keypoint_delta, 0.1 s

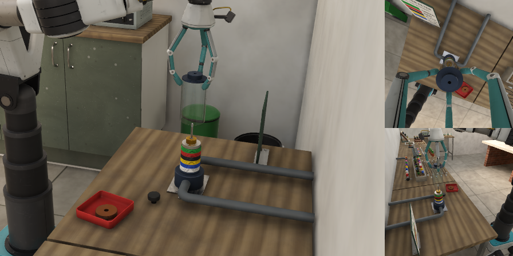R 28 423 1225, -1 100 0, -33 0 -94, 62, tips 0 -36 199, 33 20 199, -32 19 199. Base. Camera 739, 2 41 91, 100 -5 0

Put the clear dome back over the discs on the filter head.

R500523500495500487505500515t500516497i475488494m525488494 B500500500
